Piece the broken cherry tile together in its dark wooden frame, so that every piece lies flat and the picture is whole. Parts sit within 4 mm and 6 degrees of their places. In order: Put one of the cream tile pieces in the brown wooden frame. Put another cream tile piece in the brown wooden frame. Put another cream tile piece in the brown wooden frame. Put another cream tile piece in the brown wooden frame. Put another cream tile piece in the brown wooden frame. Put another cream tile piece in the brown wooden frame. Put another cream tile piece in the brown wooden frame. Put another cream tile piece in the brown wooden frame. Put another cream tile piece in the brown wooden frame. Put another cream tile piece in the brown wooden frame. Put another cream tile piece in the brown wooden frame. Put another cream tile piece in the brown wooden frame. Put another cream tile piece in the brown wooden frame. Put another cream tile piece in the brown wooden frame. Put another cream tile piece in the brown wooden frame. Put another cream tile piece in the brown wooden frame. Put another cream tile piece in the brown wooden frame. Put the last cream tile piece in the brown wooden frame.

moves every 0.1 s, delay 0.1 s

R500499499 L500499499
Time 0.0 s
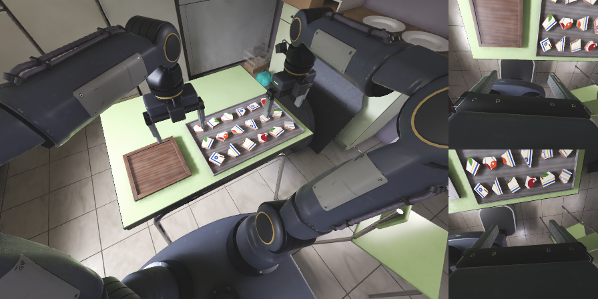C555 R540601359500600500590500544110e559533283 L465595329500600500590500544110e433533258 E475555

B499499503
B498498510
B496495519
R499499498 L499500498 B495493529
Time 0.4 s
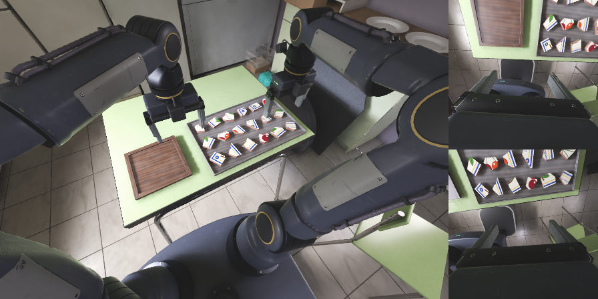C555 R540600359500600500590500544110e559533283 L465595329500600500590500544110e433533258 E475555

B493490539
B491488548
B489486557
B489484564
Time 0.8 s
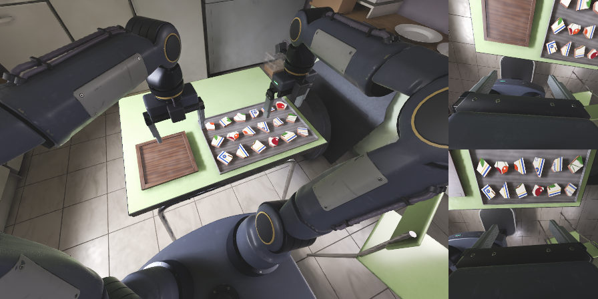C555 R540600358500600500590500544110e559533281 L465595329500600500590500544110e432533260 E475555

B488482570
B487482573
B486481578
B486480580
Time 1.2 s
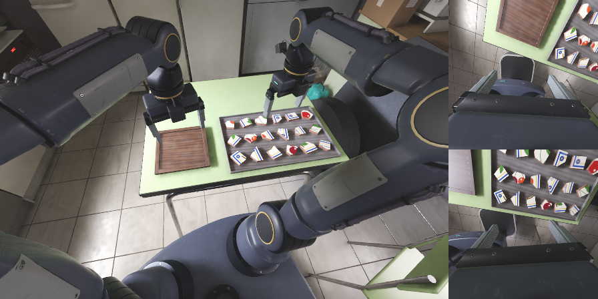C555 R540600359500600500590500544110e559533281 L465595329500600500590500544110e432533260 E475555

B485479581
B485479583
B486480581
B486480579
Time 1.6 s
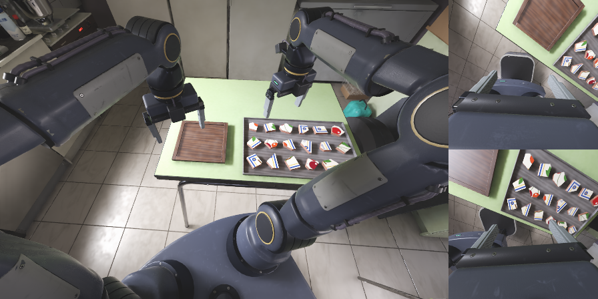C555 R540601359500600500590500544110e559533281 L465595329500600500590500544110e432533260 E475555

B486481574
B488483567
B489484562
B490486556
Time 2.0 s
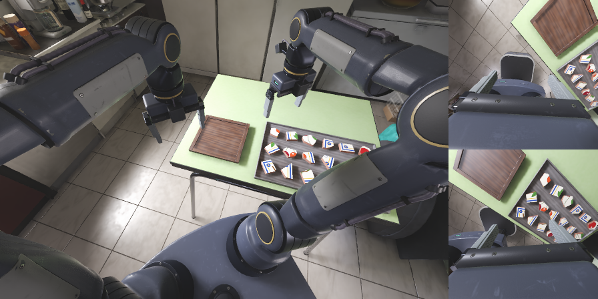C555 R540601359500600500590500544110e559533283 L465595329500600500590500544110e433533258 E475555

B491489546
B493491538
B495493528
B497495519
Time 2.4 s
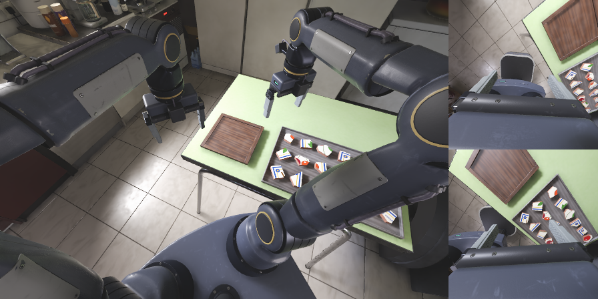C555 R540601359500600500590500544110e558533283 L465595329500600500590500544110e433533258 E475555

B498498509
hold
hold
hold
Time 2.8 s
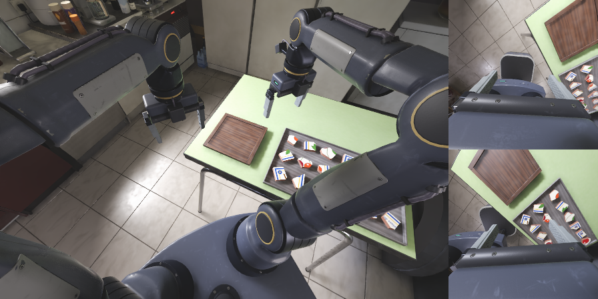C555 R540601359500600500590500544110e559533283 L465595329500600500590500544110e433533258 E475555

L500499499
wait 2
E499500
E486500
E458500
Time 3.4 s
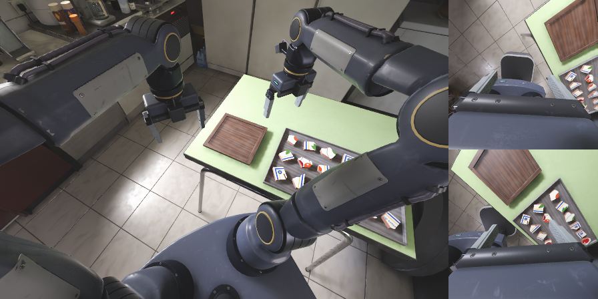C555 R539601359500600500589500545110e558533284 L464595329500600500589500545110e432533257 E474555

E425500
E398500
E389500
E401500
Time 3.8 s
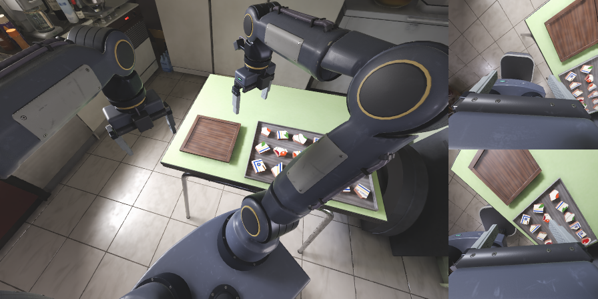C555 R490601366500600500567500574110e536533302 L431595311500600500567500574110e428533232 E453555

E432500
hold
hold
hold
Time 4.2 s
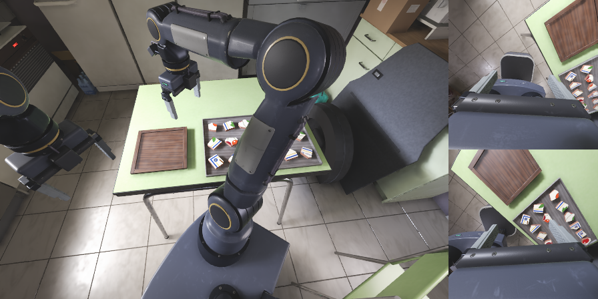C555 R460601361500600500549500587110e519533310 L415595294500600500549500587110e430533217 E440555

hold
hold
hold
R507502500500501500500
R515505501500502500500
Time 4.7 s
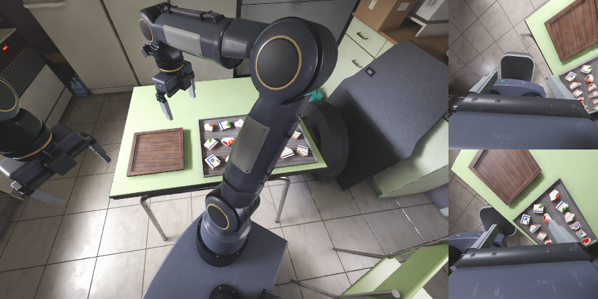C555 R460601361500600500548500588110e518533309 L415595293500600500548500588110e430533216 E440555

R526510502500504500500
R535514503500505500500
R545518505500506500500
R551520506501507500500
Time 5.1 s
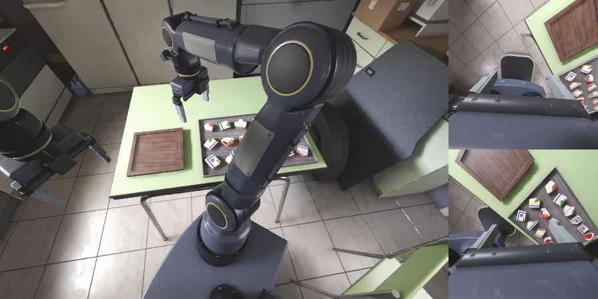C555 R475607363500600499554501584110e523533304 L415595293500600500548500588110e430533216 E440555

R554521506501507500500
R555522506500507500500
R554522506500508500500
R553521507500508499500
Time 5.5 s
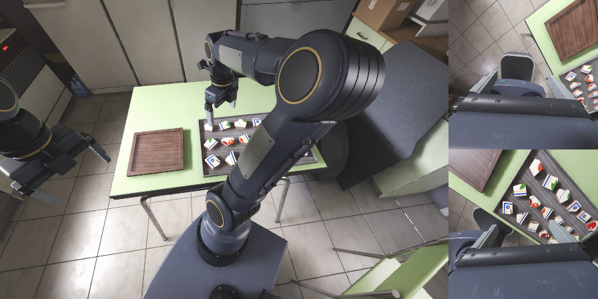C555 R498617367499600499563501577110e525533298 L415595293500600500548500588110e430533216 E440555

R548519506501506499500
R542516505501505499500
R533513503500505500500
R524509502500504500500
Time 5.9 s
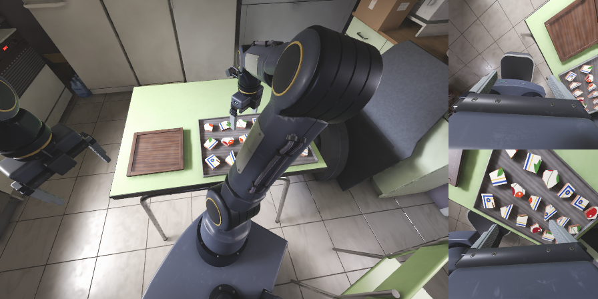C555 R517625370499600499570501571110e523532300 L415595293500600500548500588110e430533216 E440555

R517506501
R511503500501501499500
R506501500
R503500499500501500500
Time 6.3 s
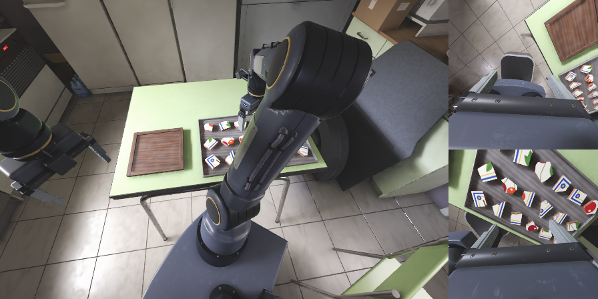C555 R521627371500600500571500570110e522532301 L415595293500600500548500588110e430533216 E440555

R501500499
hold
hold
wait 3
R500498498
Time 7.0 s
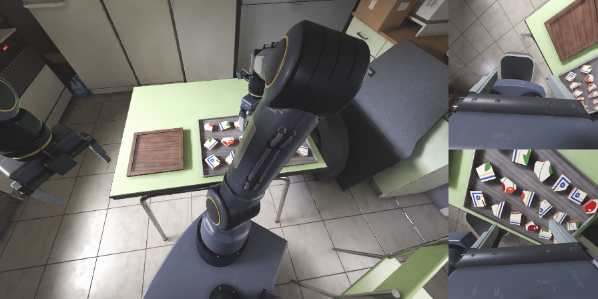C555 R521627371500600500572500570110e521532301 L415595293500600500548500588110e430533216 E440555

hold
hold
R500499498
hold
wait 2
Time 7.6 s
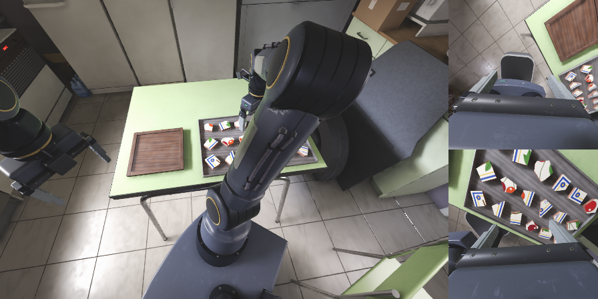C555 R521627370500600500572500570110e522532301 L415595293500600500548500588110e430533216 E440555

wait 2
R502504504500497500460
R504510510500493500460
R506517517500487500460
R508523524501482500500
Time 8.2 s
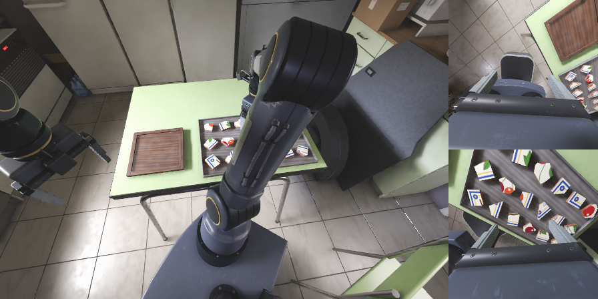C555 R523632376500600499561501579087e517533308 L415595293500600500548500588110e430533217 E440555

R510530531501478500469
R512535536501475500500
R513537539501474500500
R513537538501474500500
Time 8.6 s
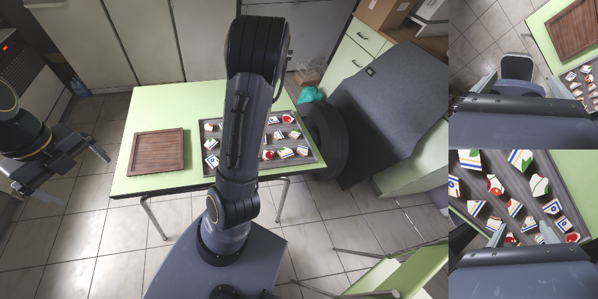C555 R527646390500600499533501594063e505541331 L415595293500600500548500588110e430533216 E440555

R511534534501476500500
R509528528501479500500
R507521522501484500500
R506517518501487500500
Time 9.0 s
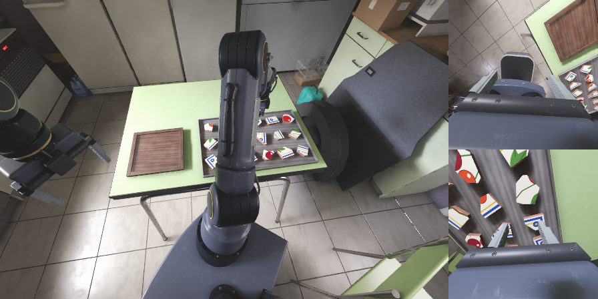C555 R531659403500600499503501600063e504553346 L415595293500600500548500588110e430533216 E440555

R504511512501491500500
R503506507501495500500
R501502503501497500500
R501501501
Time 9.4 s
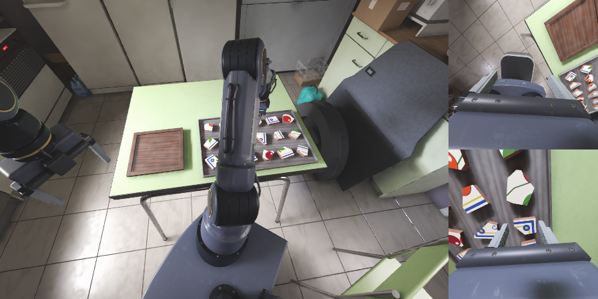C555 R532662407500600500493500600063e505557350 L415595293500600500548500588110e430533216 E440555

hold
R500499499
hold
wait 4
R501504499
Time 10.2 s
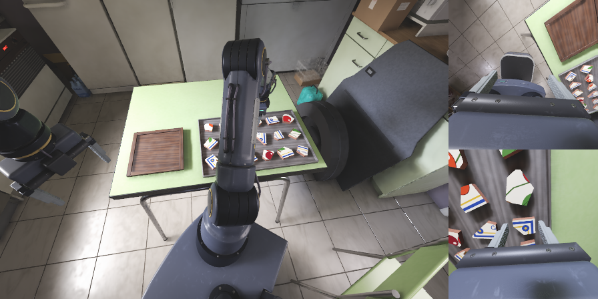C555 R532663407500600500493500600063e506557350 L415595293500600500548500588110e430533216 E440555

R501509500
R500511500
R500509499
R500505498
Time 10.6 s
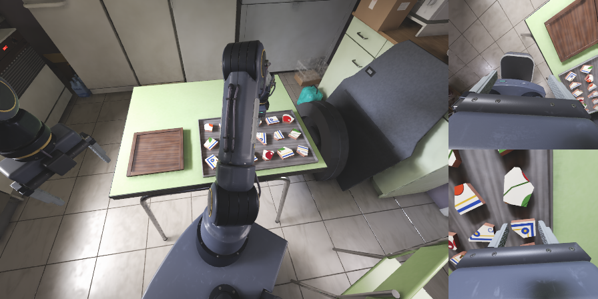C555 R532667407500600500493500600063e506559352 L415595293500600500548500588110e430533216 E440555

hold
hold
R501499499500500500478
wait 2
R500499499
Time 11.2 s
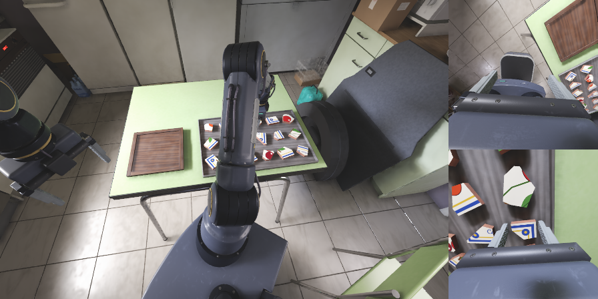C555 R532668407500600500493500600052e506559352 L415595293500600500548500588110e430533216 E440555

hold
hold
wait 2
R500490499
R499482499500501500500
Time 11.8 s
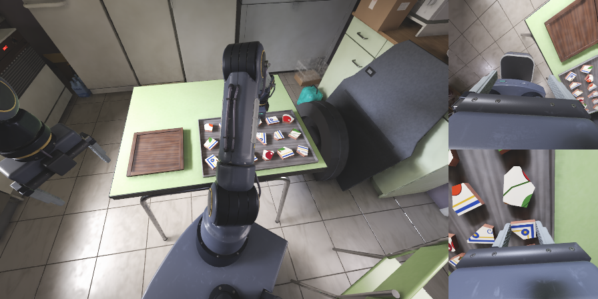C555 R532665407500600500493500600052e506559352 L415595293500600500548500588110e430533216 E440555

R495479495500506500500
R488480491500512500500
R479481486500520500500
R471484481500527500500
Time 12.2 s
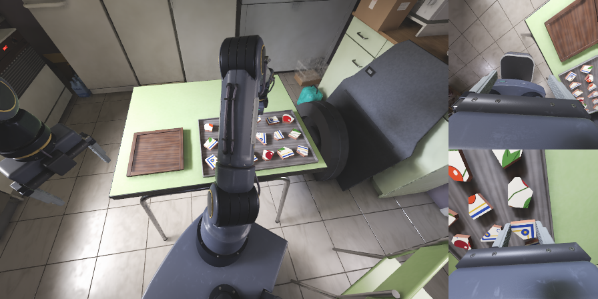C555 R527658404500600500510500599052e503552346 L415595293500600500548500588110e430533216 E440555

R464490476500535500500
R458496472499542500500
R455499471499544500500
R455499471500544500500
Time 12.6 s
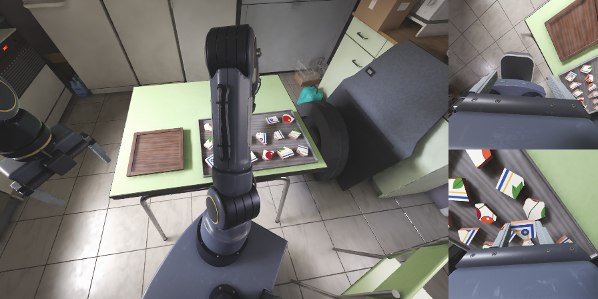C555 R507656392500600500569500572052e496545337 L415595293500600500548500588110e430533216 E440555

R455499471500545501500e479488479
R456499471500544501500
R455499471499544500500
R454499471500545500500
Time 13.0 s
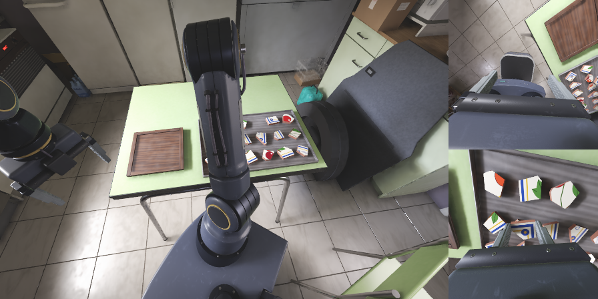C555 R491656381500600500597500523052e487540327 L415595293500600500548500588110e430533216 E440555

R455499471500544500500
R455499471500544501500e465497476
R455499471500544501500e461500473
R454499470500545500500
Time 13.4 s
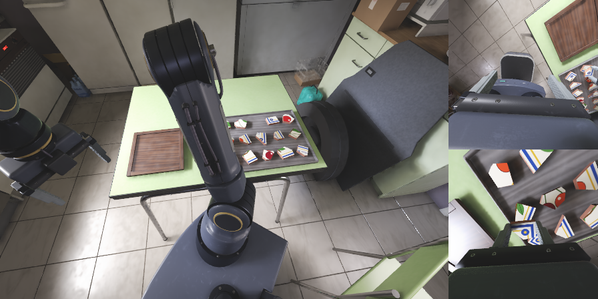C555 R472656369500600500591500459052e473539316 L415595293500600500548500588110e430533216 E440555

R455499470500545500500
R456499471500543501500
R460500474500539501500
R466502478500534501500
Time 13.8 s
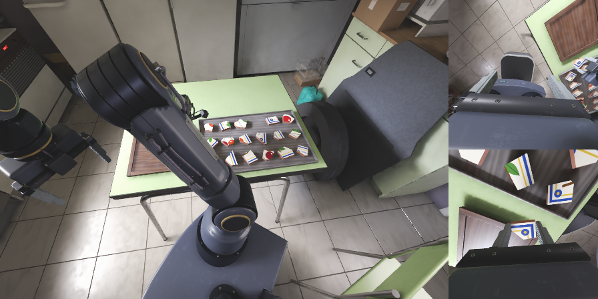C555 R452656356500600501544500410052e457542301 L415595293500600500548500588110e430533216 E440555

R473506482500527501500
R480508486500521500500
R487507491499514500500
R491506494499509501500e495504499
